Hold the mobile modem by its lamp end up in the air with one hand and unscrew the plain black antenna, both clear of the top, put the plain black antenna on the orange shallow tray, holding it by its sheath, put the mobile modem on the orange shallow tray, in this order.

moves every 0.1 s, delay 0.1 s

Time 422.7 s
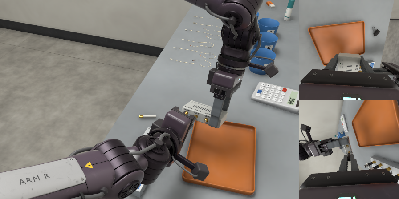C539 R527631391546534582478594474009e435577294 L545638399484594470454466418064e484551437

R497499499475482456500
R498499499476482457500
R498499499476482457500e510482513
R498499499475482457500
R497499499475481456500e505491509
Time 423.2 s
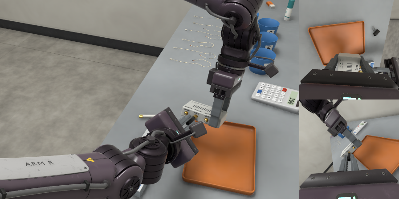C539 R527631391546534582562553443009e440567297 L545638399484594470454466418064e484551437

R497499499476481456500e501500504
R497499498476482457500e501502503
R497498498476482457500e500501501
R497499499476482457500e500502502
R497499499476482457500e500503502
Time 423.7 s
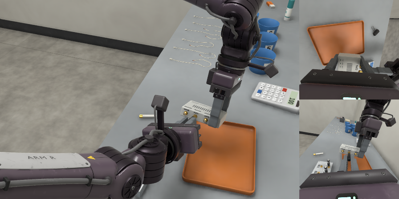C539 R527631391546534582586461468009e441564299 L544638398483594470454465418064e484551436

R497499499478483460500
R496499499486489475500
Re500502501
hold
hold
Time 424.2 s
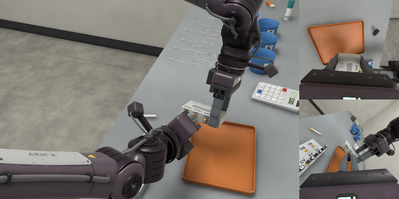C539 R527630391546534582561420499009e441562300 L544638399483594470454465418064e484551436

R497499499501500501510
hold
hold
hold
R496499499
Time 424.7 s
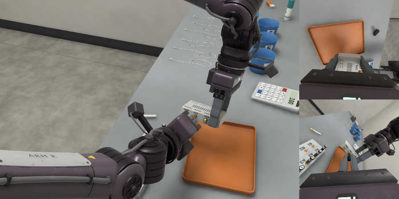C539 R527630391546534582561421499010e441563300 L544638399483594470454466418064e484551436

R497498499500500500500
R498498499502501503500
R499499499510508518500
R499499499519515535500
R498499500523517542500
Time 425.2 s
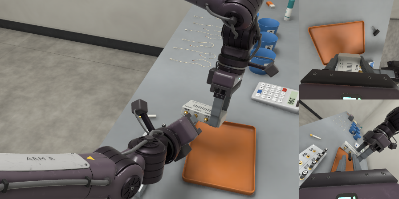C539 R527631391546534582574435486019e441564298 L545638399483594470454466418064e484551436

R498499499524518542500
R498499499523518542500
R498499499523517542500
R498498500524518542500
R499499500523518543500
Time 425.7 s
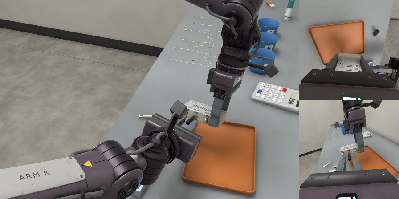C539 R527631391546534582581522446019e436574294 L545638399483594470454466418064e484551436

R499499500523517542500
R498498500523518542500
R498499499523518542500
R498499499524518542500
R498499500524517542500
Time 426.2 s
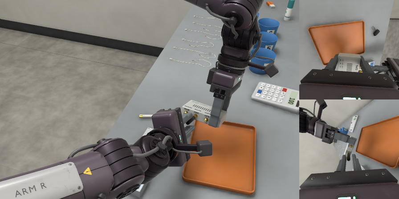C539 R527631391546534582512589456019e432584295 L545638399483594470454466418064e484551436

R499499500523517542500
R499499500523518542500
R498499500523518543500e497511511
R498498500523517542500
R498498499523517542500
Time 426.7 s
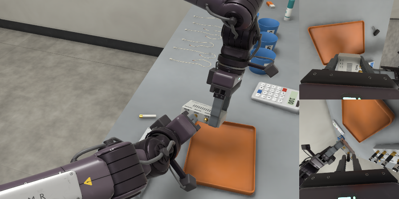C539 R527631391546534582432573507019e428593299 L545638399483594470454466418064e484551436

R498499499524518542500
R498499500524518542500
R498499500523517542500
R499498500523517542500
R499499500523518543500
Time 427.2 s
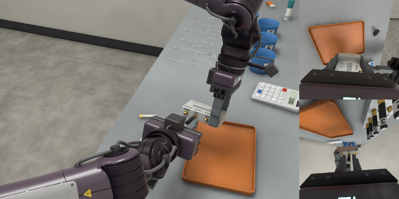C539 R527631391546534582415490552019e424600306 L545638399483594470454466418064e484551436

R498499500524518543500
R498499499524518542500
R498499499523517542500
R498498500523517542500
R498499500524518542500
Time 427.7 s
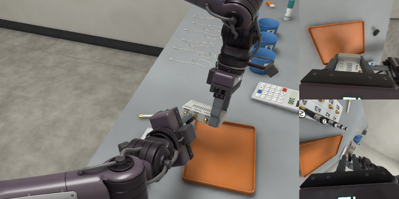C539 R527631391546534582476416548019e422605316 L545638399483594470454466418064e484551436

R498499500524518542500
R498499500523517542500e503497509
R498499500523517542500e505496500
R499498498522517539500e504497500
R498498498514510524500
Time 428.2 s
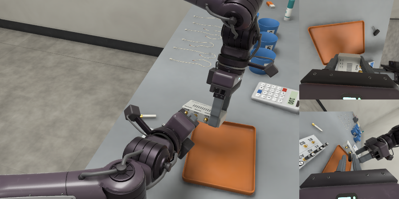C539 R527631391546534582559419501019e421606323 L545638399483594470454466418064e484551436

R498499500504503508500
R498499500
R498498500500500500481
hold
hold
R498499499500500499500
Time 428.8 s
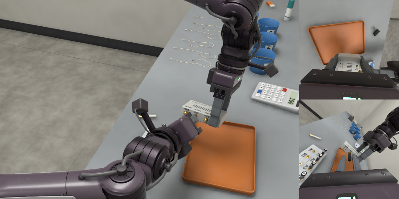C539 R527631391546535582570429491019e421606323 L545638399483594470454466418064e484551436

hold
hold
hold
hold
R497499499493495488500
R497499499486489475500
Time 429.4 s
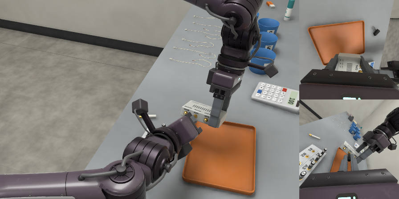C539 R527631391546534582569428491009e420606323 L545638399483594470454466418064e484551436

R498499499481485466500
R497499499477483460500
R497499499476482456500
R497499499475481456500
R497499499475481456500
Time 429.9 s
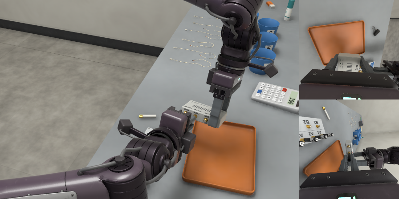C539 R527631391546534582508406534009e422605316 L545638399483594470454466418064e484551437

R497499499475481456500
R497500499475481456500e509486482
R497500499475482456500
R497499499475482456500
R497499499475481456500
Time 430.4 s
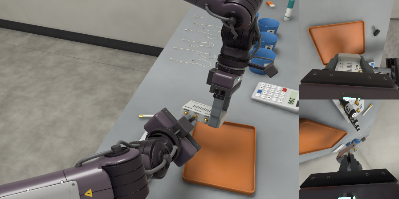C539 R527631391546534582428460557009e425600306 L545638399484594470454466418064e484551437

R497500499475481456500
R497500499475482456500
R497500499475482456500
R497500499475482457500
R497499499475482457500e511479493
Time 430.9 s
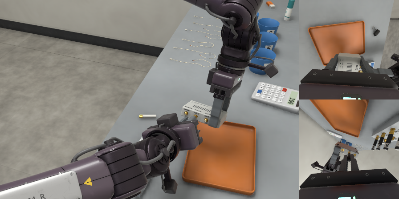C539 R527630391546534582418552525009e428593299 L545638399484594470454466418064e484551437

R497500499475481456500
R498500499475481456500
R498500499475482456500
R497499499475482456500
R497499499475482456500
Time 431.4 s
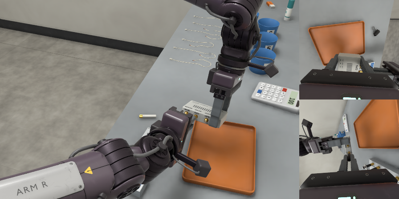C539 R527631391546534582487594468009e433583295 L545638399484594470454466418064e484551437

R497499499476482457500
R498499499476482457500
R498499499475481456500
R497499499476482457500e510480508
R497499499476482457500
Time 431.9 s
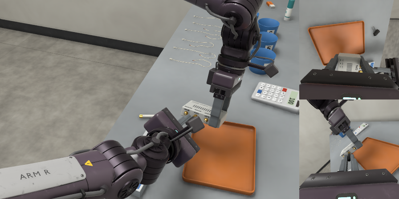C539 R527631391546534582569545443009e437573295 L545638399483594470454466418064e484551437

R497499499475481456500
R497499499476481457500
R497499499476482457500e504493508
R496499499476482457500e501499503
R496499499478483460500e500500502
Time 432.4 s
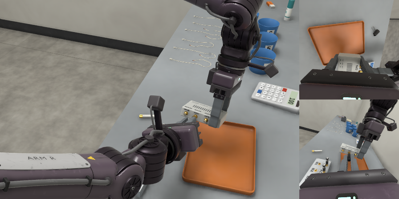C539 R527630391546534582584452473009e441563299 L545638399483594470454466418064e484551437

R496499499486489475500
hold
hold
hold
R497499499501500501510
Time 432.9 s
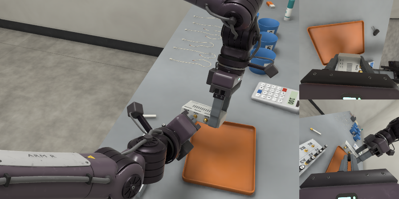C539 R527630391546534582560420499009e441562299 L544638398483594470454466418064e484551437

hold
hold
R497499499
R498498500502501503500
R498499500510508518500
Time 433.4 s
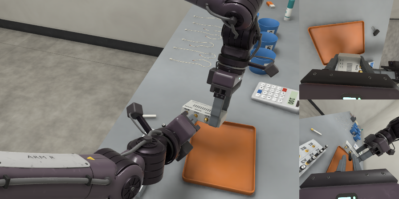C539 R527630391546534582561421499019e441563299 L545638399483594470454466418064e484551436

R498499499519515535500
R498498499523517542500
R499499499524517543500
R498499500523518542500
R498499500523518542500
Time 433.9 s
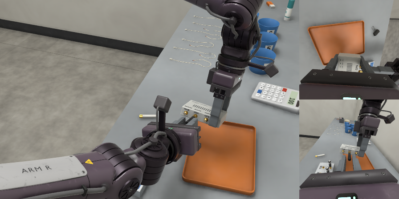C539 R527631390546534582589485457019e438570295 L545638399483594470454466418064e484551436

R498499500524518542500
R498499499523518542500
R498498500523517542500
R499499500524517542500
R499499499523518542500
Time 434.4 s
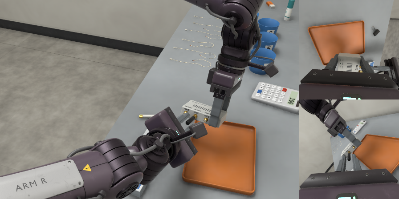C539 R527630391546534582546570445019e434580294 L545638399483594470454466418064e484551436

R498499499523518543500
R498499499524518543500
R499499500523518542500
R498498500523517542500
R498499500524517542500
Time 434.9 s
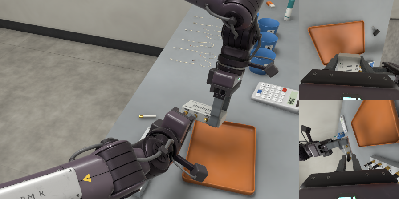C539 R527630391546534582460590484019e429590297 L545638399483594470454466418064e484551436

R499499500523518542500
R498499500523518542500
R498499499523517542500
R498499500524517542500
R498498500524518542500
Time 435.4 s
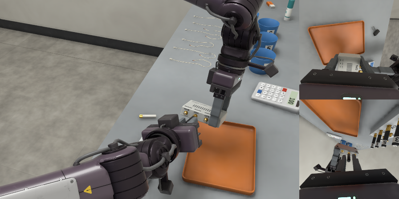C539 R527631391546534582412527538019e425598303 L545638399483594470454466418064e484551436

R498499500523518542500e500506515
R499499499523517542500
R499499499523517542500
R497499500524517543500
R498499500524518543500
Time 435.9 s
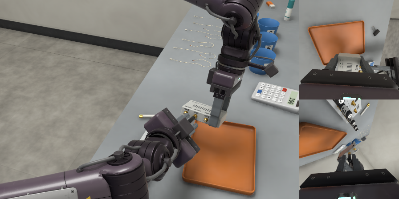C539 R527631391546534582444439556019e423603312 L545638399483594470454466418064e484551436

R498499500523518542500
R498498500523517542500
R498498500523517542500
R498499500523518542500e502499510
R498499499524518543500e503497502
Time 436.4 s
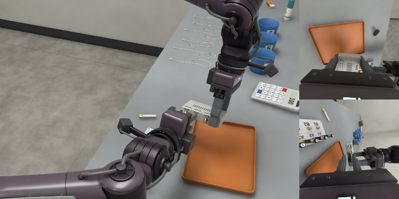C539 R527631391546534582529407523019e421606322 L545638399483594470454466418064e484551436

R498499498522517539500e504497498
R499499499514510524500
hold
R498498500
R497498500500500500481
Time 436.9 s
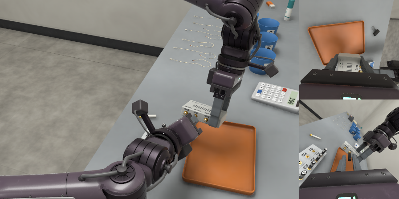C539 R527631391546534582569429491019e421606323 L545638399483594470454466418064e484551436

hold
R498499499
hold
hold
hold
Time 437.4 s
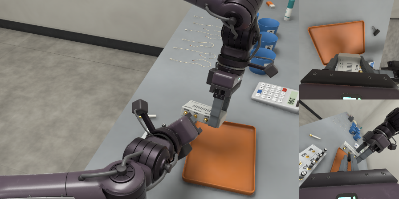C539 R527631391546534582569429491009e421606323 L545638399483594470454466418064e484551436

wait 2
R497499499493495488500
R498499499486490475500
R498499499480486466500
R497499499477483459500
R497499499476481456500
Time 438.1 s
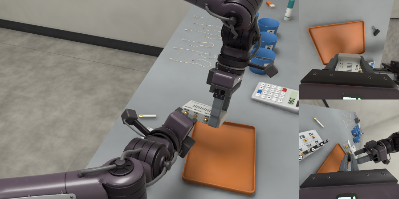C539 R527630391546534582534408519009e421606319 L545638399483594470454466418064e484551437

R497499499475481456500e510488480
R497499499475482456500
R497499499475482456500
R497499499475481456500
R497499499475481456500
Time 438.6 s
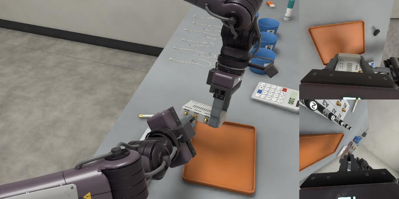C539 R527630391546534582448436556009e424602309 L545638399484594470454466418064e484551437

R497499499475482456500
R497499499475481456500
R497499499475481456500
R497500499475481456500e510481489
R497500499475481456500
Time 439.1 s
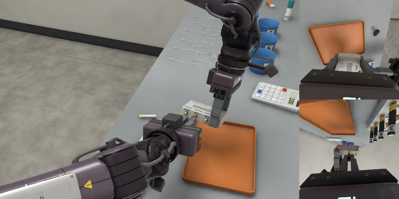C539 R527630391546534582412525539009e427595301 L545638399484594470454466418064e484551437

R497499499475481456500
R497499499475482456500
R497499499476482456500
R497500499475481456500
R497499500475481456500
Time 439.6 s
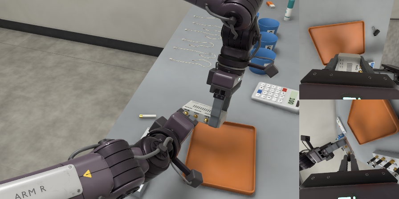C539 R527630391546534582461591485009e431586295 L545638399484594470454466418064e484551437

R497499500475481456500e512478501
R497500499475481456500
R497499499475481456500
R497499499475481456500
R497499499476482456500
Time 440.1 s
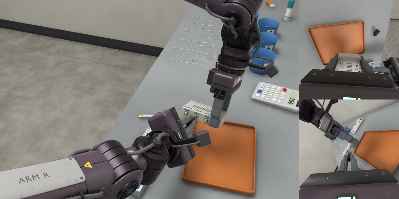C539 R527630391546534582548568445009e436575294 L545638399484594470454466418064e484551437

R497499499476482456500
R497499499475481457500
R497499499475481456500
R497499499475482456500
R496499499475482456500e504493507
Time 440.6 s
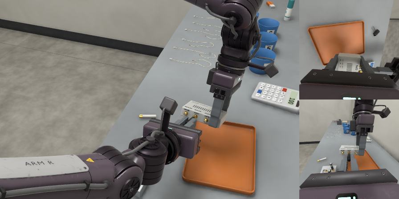C539 R527630391546533582589480458009e440566297 L545638399484594470454466418064e484551437

R496499499475481456500e501500503
R497499498477483460500e502497505
R497499498486489475500
hold
hold
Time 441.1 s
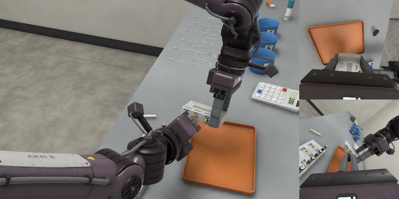C539 R527630390546534582561421498009e441562299 L545638398483594470454466418064e484551437

hold
R496499499499500500510
hold
hold
hold
hold
